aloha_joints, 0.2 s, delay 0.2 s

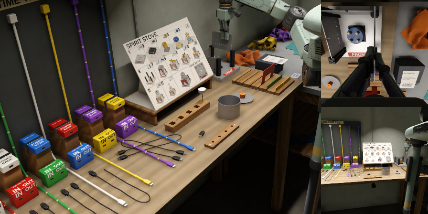R joints 45 108 -74 70 -78 111 -160, 797 -75 1045, 0 1 -100, 17 -98 0, 1. Torso joints 618. Base. Camera -484 1326 1703, 70 -52 -49, -63 -78 -8
[0.781, 1.881, -1.284, 1.226, -1.355, 1.929, -2.785, 0.01, 0.618, 0.000, 0.000, 0.000]

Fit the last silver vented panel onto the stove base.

[0.821, 1.847, -1.347, 1.313, -1.348, 1.845, -2.760, 0.00, 0.619, 0.000, 0.000, 0.000]
